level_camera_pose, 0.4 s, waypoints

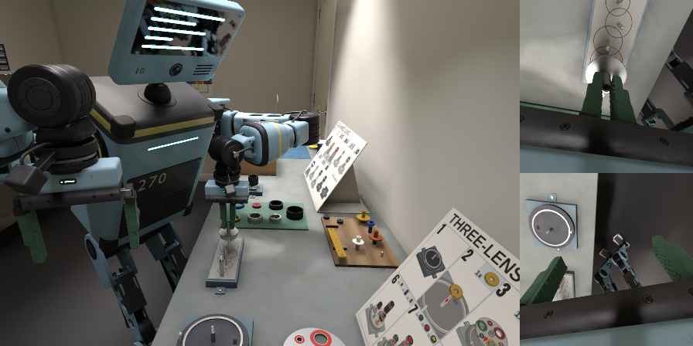R -241 245 374, 0 100 0, -96 0 -28, 110. L -83 418 747, 0 100 0, -100 0 4, 11. Base. Camera 514, 0 34 94, 100 -1 0
R440561343500600500404500472110 L479604437500600500400500504011 B500500500

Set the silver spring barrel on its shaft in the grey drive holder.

L479613437500600499400500505000
